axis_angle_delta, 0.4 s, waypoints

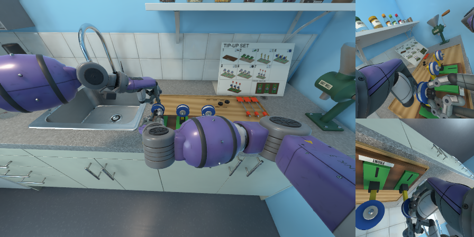R 499 95 121, 100 -1 4, 4 60 -80, 19, tips 15 29 124, 24 63 125, 7 65 125, -10 40 63. L 544 97 144, 15 -33 -93, -60 72 -35, 0, tips 21 -44 80, 17 -50 125, 6 -44 74, -10 -40 66. Base. Head 2 44. Camera 161 3 426, 72 3 -69, 4 -100 0

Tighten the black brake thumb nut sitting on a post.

right position: 0.0 0.1 0.0; rotation: 1.00 0.00 0.03 52.2; gripper: 0.4; thumb: 0.2 0.9 -0.2; index: 0.0 -0.4 -0.1; middle: 0.0 -0.3 -0.1; ring: 0.0 0.0 -0.4
left position: 0.0 0.0 -0.8; rotation: 0.57 0.82 -0.04 0.8; thumb: 0.0 0.0 0.0; index: 0.0 -0.4 0.0; middle: 0.0 0.0 0.1; ring: 0.0 0.0 0.0
base: 0.0 0.0 0.0
